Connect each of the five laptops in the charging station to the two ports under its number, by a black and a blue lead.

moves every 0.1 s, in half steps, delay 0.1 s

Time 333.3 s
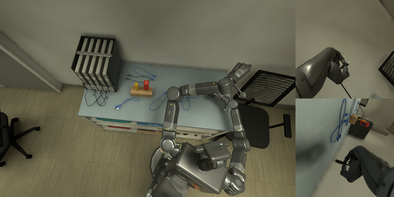C569 R638815391496537593400501495000t518535607i519553608m507544574r490540566l479539560e671802273 L650716379555567551451575455001t518466607i519445608m506455563r489457555l478458551e546745349

Rt501512494m500500497
Ri501489493m500500497r500500497l501500497
Rm500500497r500500497
Rm500500497l500500498
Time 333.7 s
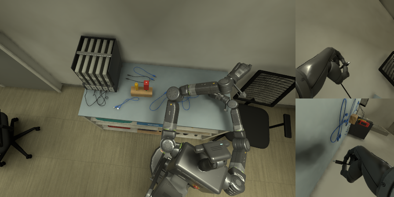C569 R638815391496537593400501495000t518536606i520551607m507544570r490540562l479539556e671802273 L650716379555567551451575455001t518466607i519445608m506455563r489457555l478458551e546746349

Rm500500497r500500497l500500498
hold
Rm500500497r500501497l500501498
R500496496497500501500 L497498496
R494488486488506505500m500500497r500501498l500501498e518482496 L480508496496500498500
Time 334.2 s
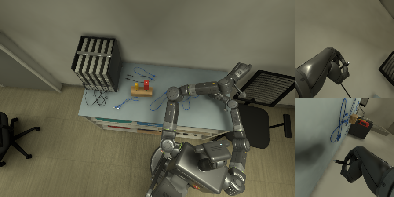C569 R638815391496538592400500495000t517536606i519551607m507544565r490541558l479540553e671802273 L650716379555567551451575455001t518466607i519445608m506455563r489457555l478458551e546746349

R487480473476514507500 L455520494490500497500
R481468460462522511500 L425538496483500493500
R476464451453528516500m500501499r500501499l500501499 L404550494480498491500e408542515
R474460447448532517500 L391562496476498490500t501493496i502507496
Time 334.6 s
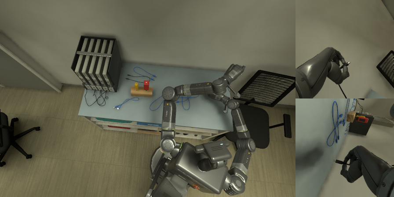C569 R635810383505560580401493511000t517536606i519551607m507544563r490542557l478541551e679794271 L636724378557569544455572446001t518466607i519445608m506455563r489457555l478458551e534751351

R474462447445532518500 L390566493473498490500t501491496i502508495
R475460448445532518500r499501499 L396576494470498488500t501490495i502509494
R477464449445532518500 L405584495468498488500t501489494i501510493
R477464449445532518500 L420598498464498487500t502488494i501511492e395558476
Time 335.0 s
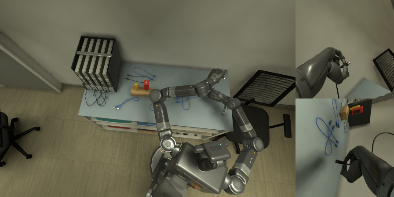C569 R630805373511585552407491534000t517536606i519551607m507545563r490543556l478541551e682782273 L617740377563571531462563433000t518464606i521445608m506454563r489457555l478458551e513763351

R477464449444532520500 L431604497458498485500i501512492
R478462448444532520500 L460604490449496482500i501512492
R487466448447534519500 L493594478442494481500t501490495i502511493
R516468445455544521500e515464490 L539572464436492484500t501491496i502510494
